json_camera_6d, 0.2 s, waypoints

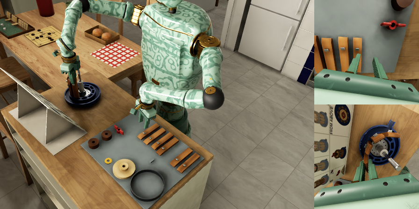R -429 -125 1424, -4 75 66, 23 -64 74, 11. L -67 91 1359, -14 72 68, -57 -62 54, 37. Base. Camera 1033, 4 -75 -66
{"right": {"position": [-0.429, -0.125, 1.424], "rotation": [-0.972, -0.180, 0.150, 0.231, -0.636, 0.736], "gripper": 0.011}, "left": {"position": [-0.067, 0.091, 1.359], "rotation": [-0.812, 0.308, -0.496, -0.567, -0.618, 0.544], "gripper": 0.037}, "base": [0.000, 0.000, 0.000]}

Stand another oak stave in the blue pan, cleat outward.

{"right": {"position": [-0.429, -0.125, 1.423], "rotation": [-0.972, -0.180, 0.149, 0.231, -0.636, 0.736], "gripper": 0.000}, "left": {"position": [-0.049, 0.102, 1.359], "rotation": [-0.731, 0.416, -0.541, -0.679, -0.524, 0.515], "gripper": 0.037}, "base": [0.000, 0.000, 0.000]}
